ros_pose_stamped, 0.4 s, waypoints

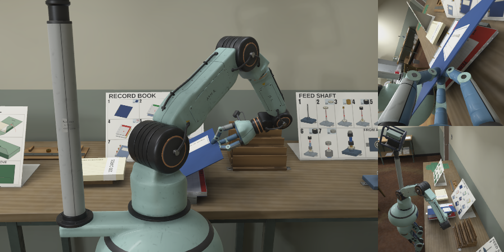R 370 -193 157, 2 90 -43, 2 -43 -90, 0, tips 0 -9 146, 4 4 146, -5 4 146. Base. Camera -890 -33 683, 94 -5 -34, -5 -100 1
pose: {position: {x: 0.3701, y: -0.1935, z: 0.1573}, orientation: {x: -0.845, y: -0.002, z: -0.011, w: 0.534}}
gripper: {position: 0.0000}
thumb: {thumb_x: 0.0000, thumb_y: -0.0088, thumb_z: 0.1457}
index: {index_x: 0.0044, index_y: 0.0036, index_z: 0.1462}
middle: {middle_x: -0.0052, middle_y: 0.0035, middle_z: 0.1455}
base: {forward: 0.0000, left: 0.0000, turn_left: 0.000}

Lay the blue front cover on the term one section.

pose: {position: {x: 0.3694, y: -0.1237, z: 0.1507}, orientation: {x: -0.844, y: 0.007, z: -0.022, w: 0.536}}
gripper: {position: 0.0355}
thumb: {thumb_x: 0.0000, thumb_y: 0.0177, thumb_z: 0.1278}
index: {index_x: -0.0269, index_y: -0.0162, index_z: 0.1147}
middle: {middle_x: 0.0248, middle_y: -0.0145, middle_z: 0.1166}
base: {forward: -0.0002, left: 0.0001, turn_left: 0.000}
